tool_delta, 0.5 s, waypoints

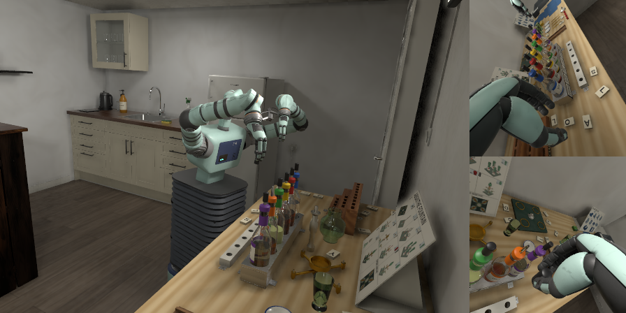R 99 261 1013, 1 100 1, 23 1 -97, 10, tips 12 29 104, 18 51 105, 4 52 105. L 251 288 1522, 0 100 0, 4 0 100, 32, tips 13 -17 105, 18 -62 105, 3 -62 106. Base. Camera 1448, 2 25 97, 100 -6 0

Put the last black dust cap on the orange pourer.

R503502502500500500490t500507498i500495498m500497499 L496499502500500500500t500500500m500500500 B568482501
